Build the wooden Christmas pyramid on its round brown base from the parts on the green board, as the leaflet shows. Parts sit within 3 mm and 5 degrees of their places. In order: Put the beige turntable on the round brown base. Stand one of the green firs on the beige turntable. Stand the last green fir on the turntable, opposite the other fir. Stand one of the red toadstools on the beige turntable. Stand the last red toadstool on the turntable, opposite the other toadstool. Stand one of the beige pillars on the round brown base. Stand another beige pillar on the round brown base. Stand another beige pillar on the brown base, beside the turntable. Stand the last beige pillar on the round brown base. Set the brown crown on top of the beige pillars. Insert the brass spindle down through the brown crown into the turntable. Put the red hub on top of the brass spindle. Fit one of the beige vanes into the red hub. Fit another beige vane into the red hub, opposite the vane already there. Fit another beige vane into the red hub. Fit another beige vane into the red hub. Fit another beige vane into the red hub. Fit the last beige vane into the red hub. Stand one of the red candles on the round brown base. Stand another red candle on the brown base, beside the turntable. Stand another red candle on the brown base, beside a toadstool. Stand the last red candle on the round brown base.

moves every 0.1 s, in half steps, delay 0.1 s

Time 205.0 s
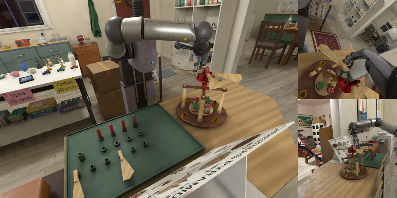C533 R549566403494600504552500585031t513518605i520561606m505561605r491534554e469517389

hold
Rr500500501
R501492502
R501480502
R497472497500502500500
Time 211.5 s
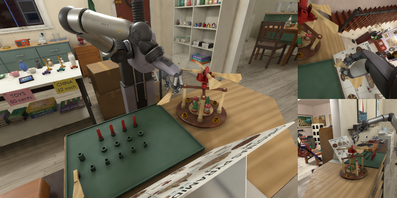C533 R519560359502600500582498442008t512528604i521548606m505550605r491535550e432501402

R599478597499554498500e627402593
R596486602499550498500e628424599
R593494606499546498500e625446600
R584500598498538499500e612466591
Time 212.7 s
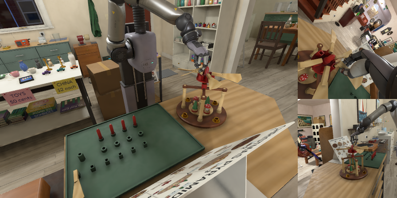C533 R548560392502600497545497411008t512528604i521548606m505550605r491535550e469485426

hold
R500500500502506499500
R501502502502510499500
R501506502502510499500
R501508502t502506499r500501499
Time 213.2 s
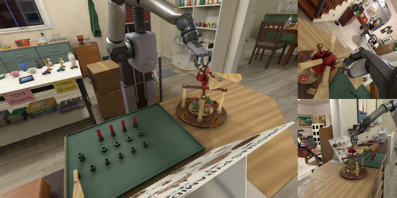C533 R548560392502600498542497409008t512528604i521548606m505550605r491535550e470485427

R500510500
R500510500
hold
R501504502
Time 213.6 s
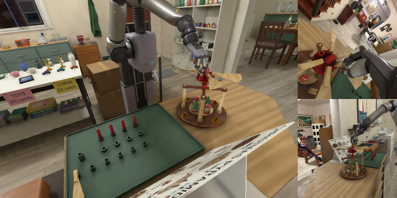C533 R548562392502600498540497409009t513528605i521548606m505550605r491536549e471485427

hold
R501500502
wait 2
R501504502501500502500
R501512502
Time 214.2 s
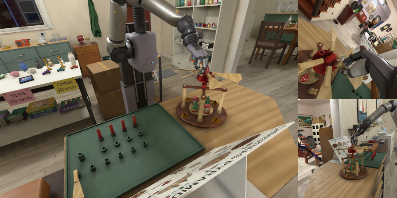C533 R548562392502600498540497409009t513528605i521548606m505550605r491536549e471485427

R502518501501500504500
R502520499501500504500
R502516499503500503500
R500512500
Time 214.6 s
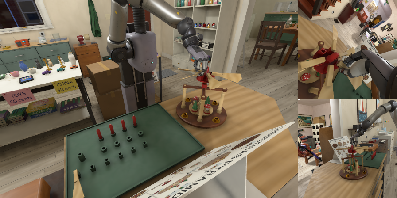C533 R548565392500600499541499409009t513528605i521548606m505550605r491536549e473486426

hold
hold
hold
Rt501505499i499496499m500499500
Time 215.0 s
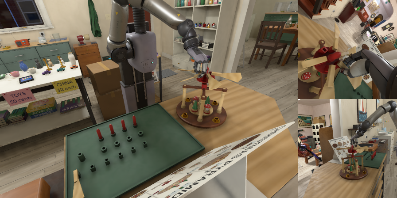C533 R548566392499600500541500409009t512528605i520548606m505550605r491536549e473486426

Rt500502500i500499500
Rt500499500i500501500m500501500
Rt500498500i500502500m500502500
Rt500497500i500504500m500504500
Rt500496500i500505500m500505500
Rt500491500i500512500m500510500r500499503
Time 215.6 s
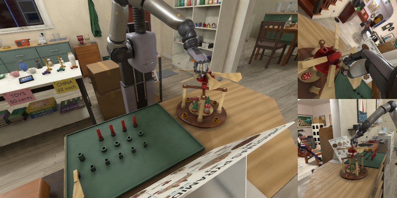C533 R548566392499600500541500409016t512524605i521552606m505553605r491536549e473486426

Ri499510499m500508500r500499504
Ri499507499r500499504
Rr500499503
Rt501500499r500499502
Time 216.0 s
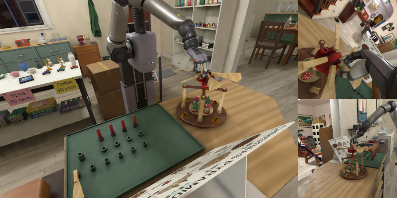C533 R548566392499600500541500409032t512517605i520562605m505561605r492534554e473486426

Rr500500502
R500498500
R501486502i500499500r500500501
R500472500
R498464488500504500500
R496464472500508500500
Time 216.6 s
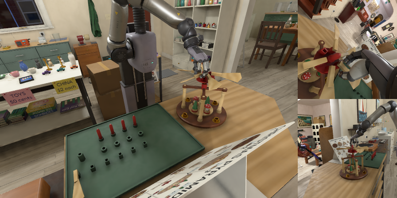C533 R548563392499600500540500409031t513518604i520561605m505561605r492534556e472486426

R486462446501518502500e487504477
R474458420501528502500e486506473
R452460398500540500500e481506472
R433470389498548501500e482506476
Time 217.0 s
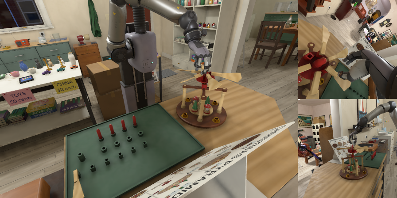C533 R545557381499600500529501404031t513518604i520561605m505561605r492534556e469487422

R415484392498554501500
R405498399498558501500
R397512408498560501500
R391522418498560501500e487506483
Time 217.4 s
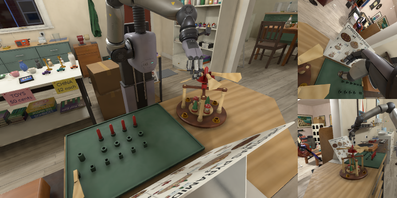C533 R531554363499600500497500400031t513518604i520561605m505561605r492534556e466487419

R387532426500560500500
R385538433500560500500
R383546438498560501500
R382550442498558501500e489514472
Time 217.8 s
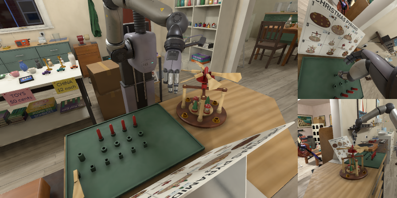C533 R511560349500600501461501408031t513518604i520561605m505561605r492534556e464489415

R379556445498554501500e485518465
R377560446498550501500e481522460
R373566447499546502500e481524460
R373566447500542500500
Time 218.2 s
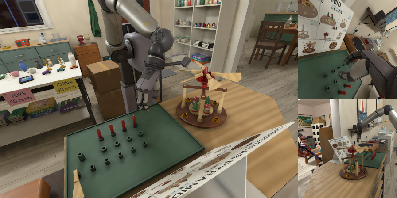C533 R489570339500600500434500425031t513518604i520561605m505561605r492534556e461492408

R374570449500538500500
R371572447498534501500
R371576447498528501500e467548447
R370578445498526501500e462556443
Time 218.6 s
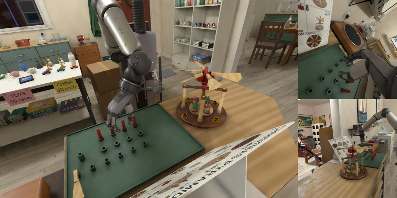C533 R467583330500600500419500442031t513518604i520561605m505561605r492534556e457499400

R372580445498522501500e457564442
R376580442499518502500e460570443
R387574445
R401566449
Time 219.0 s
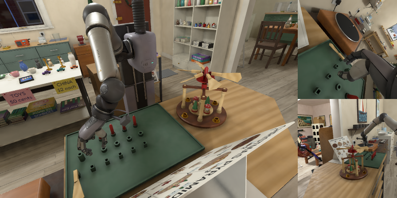C533 R444597320500600500412500453031t513518604i520561605m505561605r492534556e449511390

R426552458
R449538470
R469524480
R482516489
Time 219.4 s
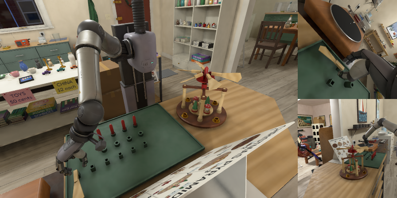C533 R431606312500600500411500454031t513518604i520561605m505561605r492534556e445520385

hold
hold
hold
R501498502
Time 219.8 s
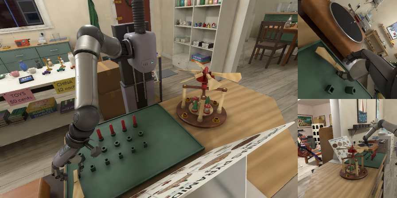C533 R430608311499600500411499454031t513518604i520561605m505561605r492534556e445521385

hold
R501500502t500503500i500496500m500496500
R503510503499502498500t500504500m500495500
R503522503i500496500m500495500
R503526503t500503500i500496500m500495500
R501524502t500503500i500496500m500495500
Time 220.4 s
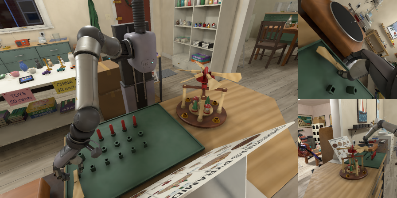C533 R430611311500600500411500454023t513521604i520557605m505556605r492534556e445523384

R501514502i500496500m500495500
Rt499503500i500495500m500495500
Rt499503500i500495500m500495500
Rt500503500i500495500m500495500
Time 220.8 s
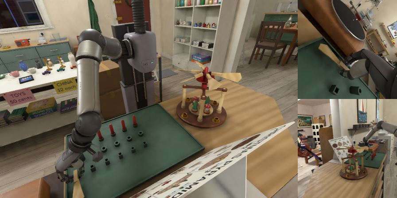C533 R430614311500600500411500454014t513524604i520552605m505550605r492534556e446524383

Rt500503500i500495500m500494500
Rt500504500i500495500m500500499
R502498501505500503500t500501500i500499500m500498499
R502496499510500505500t501505499i499498499m500496498r500500498
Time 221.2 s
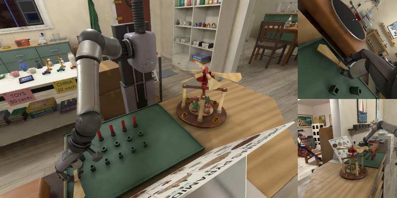C533 R430613311500600500411500454009t512526605i520547606m505549606r492534556e446524383

R502486499
R500474500t501506498i499496498m500494498r500500497
R501462502i500496499
R503454503r500500498e486476510
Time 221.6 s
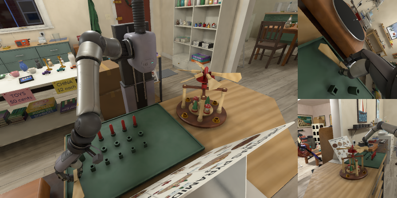C533 R430611311498600504411500454008t513526604i519547605m506547606r492534553e446524383

R506440505m499497499r500500498
R512424505500498500500
R534406508500492500500
R561396515498488501500r500501499
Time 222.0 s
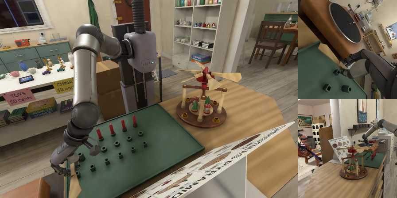C533 R431601311498600504411500454008t513526604i520547606m505547606r492534551e444517387

R591396524498482501500
R612404533498478499500e526434544
R627416541499476498500e530440543
R632424543499474498500e532448543
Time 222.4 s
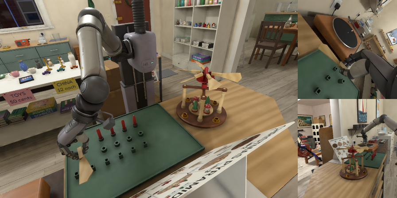C533 R447584315498600502417500444008t513526604i520547606m505547606r492535550e449505394

R635432547498472499500e538452543
R637438550498468499500e536458543
R638442554498466499500e534462542
R634444555499464498500
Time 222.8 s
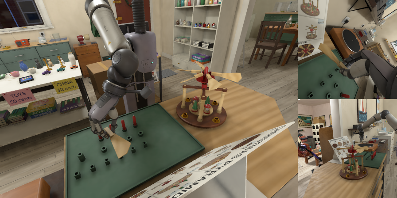C533 R470572323498600501428499430008t513526604i520547606m505547606r492535550e456497402

R635446557499462496500
R633450560499462496500
R632454562499460496500e528480536
R631456565499458496500e524484532
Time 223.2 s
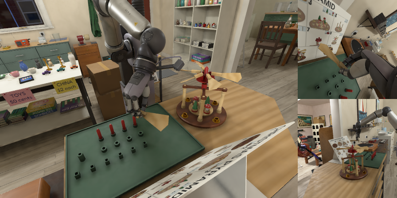C533 R494563332500600499446499416008t513526604i520547606m505547606r492535550e462492409

R627458568499456496500e523488528
R626460570499456496500e525488526
R625464575499454498500e526492523
R624466577499454498500e527494521
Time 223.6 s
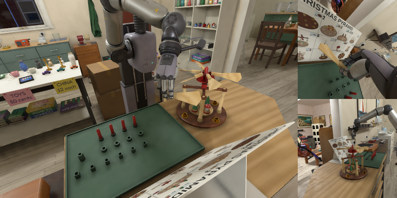C533 R516556344502600499469499405008t513526604i520547606m505547606r492535550e466490413

R621470582499454498500e527496521
R618474585499454496500e529498518
R615478590501454496500
R613482595501456496500
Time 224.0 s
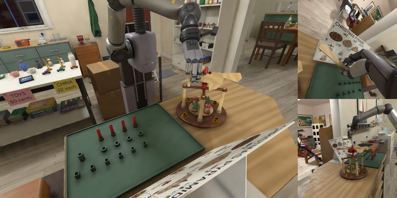C533 R537551358503600499497499400008t513526604i520547606m505547606r492535550e471490417

R609488603501456498500
R605496610499458498500t499506499r500500499e538504522
R594506618499460498500
R583516621501464498500
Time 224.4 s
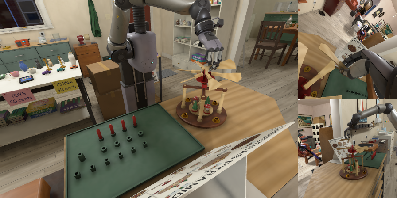C533 R556549376504600500523499403008t513526604i520547606m505547606r492535550e478490421

R565526616501468498500
R544532604501474498500
R524534580502482499500e512502513
R512530559502488499500e505504496
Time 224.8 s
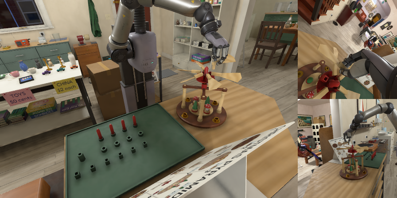C533 R567554395505600501541499409008t512526605i520547606m505547606r492535549e483490427

R502524535e501504489
R500518521500496500500
hold
R500504506500498500500
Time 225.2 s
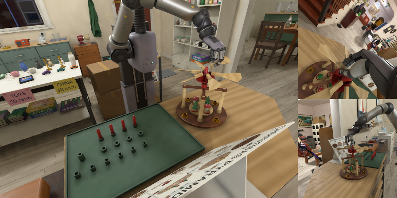C533 R568558401505600502544499410008t512526605i520547606m505547606r492535549e483491426

hold
hold
Rt501507499
hold
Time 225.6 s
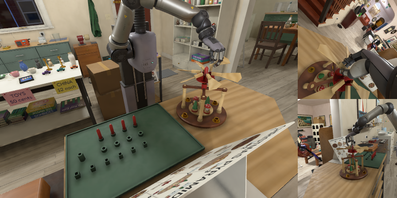C533 R568559402505600502545499411008t512526605i520547606m505547606r492535549e483490426

hold
R499498498498504501500
R501500496499506502500
R501500496499506502500
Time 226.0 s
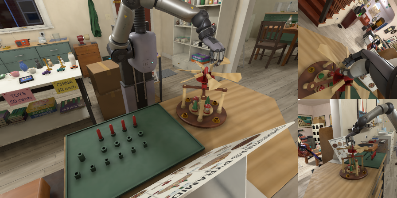C533 R568559401505600501544499410008t512526605i520547606m505547606r492535549e483491426

R501504498
R500506500
R500508500
R500510500
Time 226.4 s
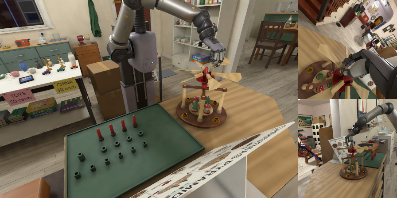C533 R568559401504600501542499409008t512526605i520547606m505547606r492535549e484491426

R500510500
hold
hold
R501500502
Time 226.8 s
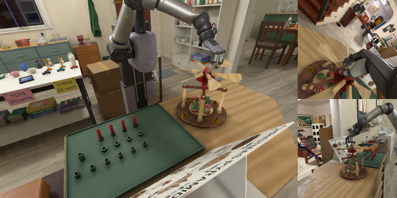C533 R568561401504600501542499409008t512526605i520547606m505547606r492535549e485491426

hold
hold
R501506502501500502500e504506493
R502512501500500506500e509512487
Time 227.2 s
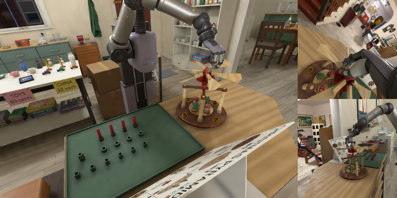C533 R568561401504600501542499409008t512526605i520547606m505547606r492535549e485491426

R502518501500500508500e513516481
R502520501500500508500e514516483
R502520501500500506500e513514488
R503514503499500504500
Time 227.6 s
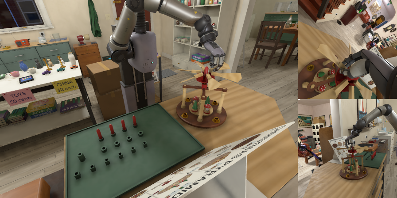C533 R568565401499600501542501409008t512526605i520547606m505547606r492535549e487494423

R501508502
hold
hold
hold
